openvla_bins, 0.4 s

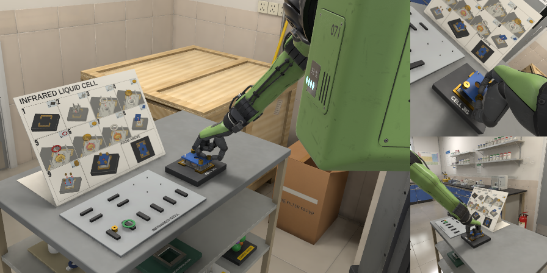R 12 72 1296, -7 90 42, -91 -24 35, 7, tips 17 32 106, 20 63 108, 6 45 69, -10 41 62. Base. Camera 658, 7 -90 -42

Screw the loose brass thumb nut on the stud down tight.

128 128 128 128 128 128 0 125 133 128 130 122 127 128 128 128 128 128 128 128 128 128
